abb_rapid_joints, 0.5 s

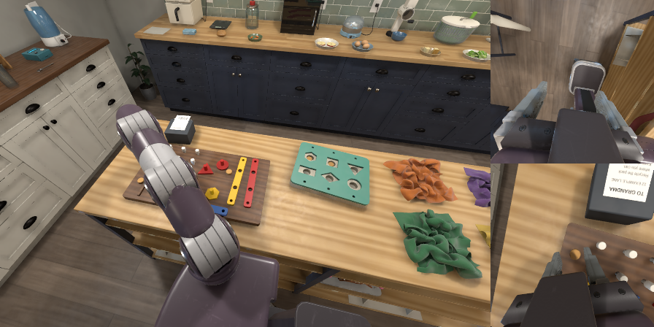R joints 41 60 7 55 -13 40 32, 509 -616 93, 15 -32 -94, -90 -44 0, 44. L joints 10 1 13 131 0 36 -10, 317 231 186, 0 0 -100, 0 -100 0, 94. Torso joints 721. Base. Head -78 51. Camera -42 -76 751, 13 -61 -78, -98 -21 0
T_ROB_R: MoveAbsJ [40.7,59.7,7.2,54.6,-12.7,40.5,31.8], vmax, fine, tool0;
T_ROB_R: g_MoveTo 44.1;
T_ROB_L: MoveAbsJ [9.6,0.7,12.9,130.6,0.1,35.8,-9.7], vmax, fine, tool0;
T_ROB_L: g_MoveTo 94.0;
Set_torso [721.2];
Set_base [0.0,0.0,0.0];
Set_head [-78.1,51.3];

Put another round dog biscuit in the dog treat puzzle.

T_ROB_R: MoveAbsJ [40.8,59.8,7.8,55.0,-12.9,39.2,32.1], vmax, fine, tool0;
